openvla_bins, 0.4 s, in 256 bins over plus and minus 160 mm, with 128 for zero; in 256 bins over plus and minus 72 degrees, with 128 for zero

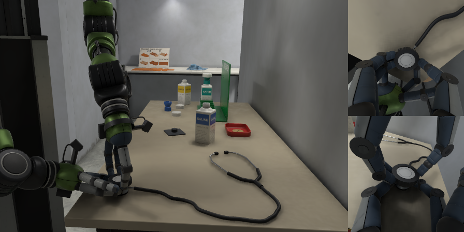R -128 162 661, 96 22 19, 20 -4 -98, 62, tips 0 -22 145, 12 104 128, -12 10 141. L -127 142 660, -1 97 25, 46 23 -86, 45, tips 0 34 144, 12 -29 146, -12 -28 146. Base. Camera 344, 1 -97 -25

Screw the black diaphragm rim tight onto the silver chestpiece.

128 128 128 128 128 128 170 128 92 136 128 128 128 128 151 133 128 128 128 128 128 128 60 128 128 128 128 128 128 128 128 128 128 128 128
